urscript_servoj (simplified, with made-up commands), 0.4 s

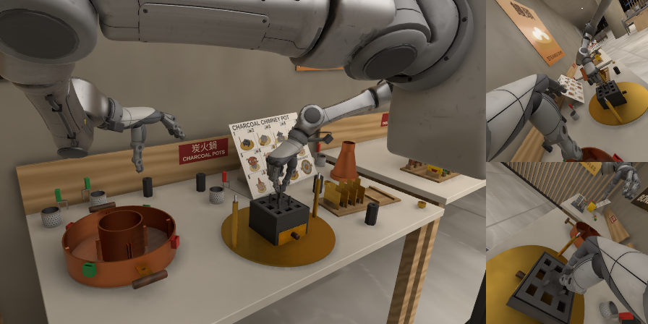R joints 59 41 -82 89 -82 36 135, 508 2 155, -1 4 -100, 1 100 4, 0, tips 17 41 133, 17 62 135, 7 49 68, -11 47 60. L joints 49 90 -84 97 -1 45 62, 543 362 319, 14 -40 -90, -30 85 -43, 104, tips 8 15 130, 25 -117 132, 7 -118 133, -11 -118 129. Torso joints 860. Base. Camera -199 653 577, 76 -55 -34, -57 -82 3
right: servoj([1.0245, 0.7105, -1.4378, 1.5507, -1.4313, 0.6274, 2.3595])
right: rq_move(255)
right: set_thumb([0.017, 0.041, 0.133])
right: set_index([0.017, 0.062, 0.135])
right: set_middle([0.007, 0.049, 0.068])
right: set_ring([-0.011, 0.047, 0.060])
left: servoj([0.8575, 1.5689, -1.4720, 1.6954, -0.0233, 0.7827, 1.0852])
left: rq_move(0)
left: set_thumb([0.008, 0.015, 0.130])
left: set_index([0.025, -0.117, 0.132])
left: set_middle([0.007, -0.118, 0.133])
left: set_ring([-0.011, -0.118, 0.129])
set_torso([0.860])
set_base([0.000, 0.000, 0.0000])

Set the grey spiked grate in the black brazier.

right: servoj([1.0148, 0.7041, -1.4400, 1.5398, -1.4331, 0.6214, 2.3484])
right: set_thumb([0.022, 0.076, 0.115])
right: set_index([0.026, 0.025, 0.113])
left: servoj([0.8569, 1.5692, -1.4719, 1.6962, -0.0231, 0.7823, 1.0846])
left: set_index([0.025, -0.117, 0.133])
set_base([0.000, 0.000, -0.0001])
